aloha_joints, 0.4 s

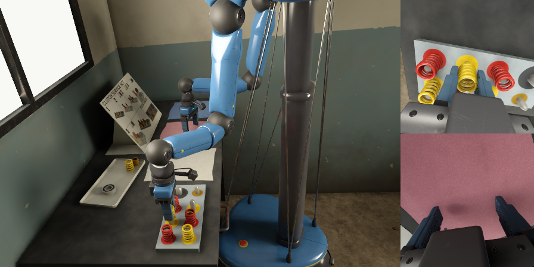R joints -36 4 97 0 -101 36, 390 10 830, 0 0 -100, 0 -100 0, 94. L joints 80 7 100 0 -106 -58, 147 604 865, 0 0 -100, 37 -93 0, 31. Torso joints 725. Base. Camera -333 1206 1545, 43 -77 -48, -89 -44 -9
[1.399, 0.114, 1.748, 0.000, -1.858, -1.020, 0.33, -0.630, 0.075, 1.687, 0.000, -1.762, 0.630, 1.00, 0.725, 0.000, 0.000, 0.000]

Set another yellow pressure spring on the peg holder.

[1.399, 0.109, 1.724, 0.000, -1.828, -1.020, 0.27, -0.629, 0.075, 1.687, 0.000, -1.762, 0.629, 1.00, 0.725, 0.000, 0.000, 0.000]
